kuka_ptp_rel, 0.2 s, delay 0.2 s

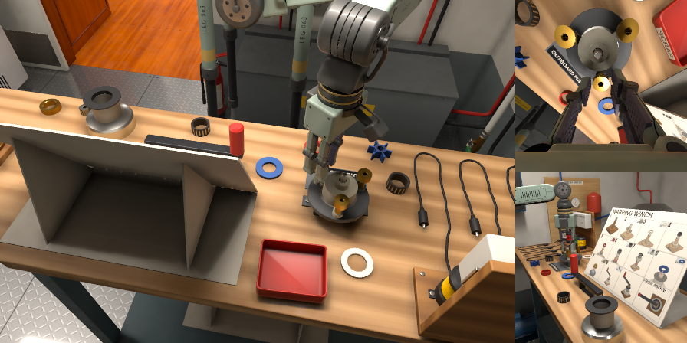R joints -85 108 79 105 70 95 -78, 632 227 95, 0 0 -100, 82 -57 0, 30. Torso joints 618. Base. Camera 1083 185 587, -63 -10 -77, -18 98 2

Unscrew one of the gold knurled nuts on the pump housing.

PTP_REL {A1 0.67, A2 -1.84, A3 -1.32, A4 0.04, A5 1.58, A6 2.11, A7 21.13}
